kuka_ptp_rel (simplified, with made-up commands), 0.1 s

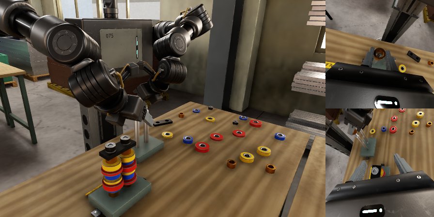R joints 115 38 -134 82 -32 67 -138, 549 -241 258, -31 68 -67, 91 41 0, 78. L joints 105 -13 -115 73 -52 70 -162, 371 -107 222, -73 -11 -67, -15 99 0, 31. Torso joints 757. Base. Camera 1010 -574 518, -67 64 -37, 68 73 2

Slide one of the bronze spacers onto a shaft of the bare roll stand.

R: PTP_REL {A1 0.07, A2 0.03, A3 0.00, A4 0.05, A5 -0.03, A6 0.02, A7 0.01}
L: PTP_REL {A1 -0.22, A2 -0.11, A3 -1.17, A4 0.29, A5 2.35, A6 -0.18, A7 1.33}
L: GRIP(0.5)
